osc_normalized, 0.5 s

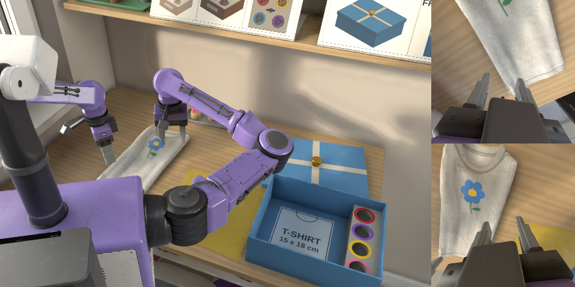R 484 -253 90, 7 -1 -100, -12 -99 0, 50. L 462 -55 78, 1 -5 -100, -97 -26 1, 51. Base. Camera -447 -211 841, 76 -14 -64, -18 -98 1

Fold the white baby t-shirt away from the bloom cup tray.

[-0.044, 0.055, -0.057, 0.014, -0.025, 0.506, -0.07, 0.145, -0.084, -0.032, -0.039, -0.009, -0.420, -0.08, 0.000, 0.000, 0.000]
